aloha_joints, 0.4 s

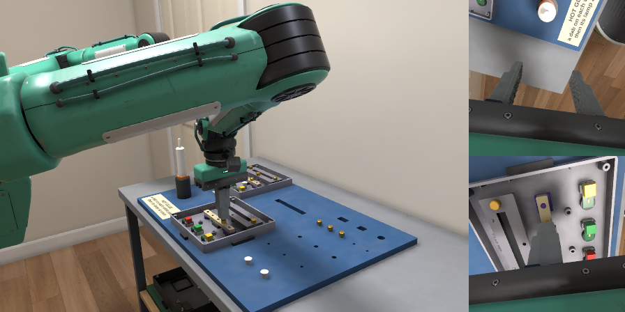R joints 103 21 -116 107 -84 66 -10, 515 -42 59, 0 0 -100, -100 -3 0, 0. L joints 100 58 -87 118 100 -97 -20, 497 270 221, 0 -1 -100, -99 -17 0, 60. Torso joints 577. Base. Camera 156 -785 438, 45 85 -28, 87 -48 -5
[1.749, 1.014, -1.521, 2.055, 1.747, -1.697, -0.349, 0.55, 1.806, 0.367, -2.032, 1.865, -1.459, 1.149, -0.177, 0.00, 0.577, 0.000, 0.000, 0.000]

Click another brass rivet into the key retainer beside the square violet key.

[1.748, 1.013, -1.521, 2.054, 1.747, -1.697, -0.350, 0.55, 1.795, 0.364, -2.038, 1.861, -1.471, 1.141, -0.174, 0.00, 0.577, 0.000, 0.000, 0.000]
